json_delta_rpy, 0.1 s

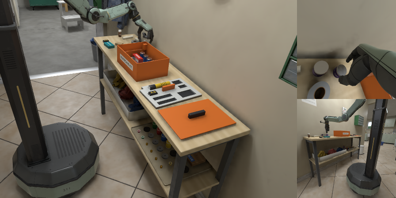R 767 177 877, 0 0 -100, 77 -64 0, 39, tips 20 16 149, 20 96 150, 8 52 89, -13 48 80. Base. Camera -27 -1326 1471, 41 72 -55, 89 -46 6

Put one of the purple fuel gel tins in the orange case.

{"arm": {"position": {"x": 0.0, "y": 0.4, "z": -10.2}}}
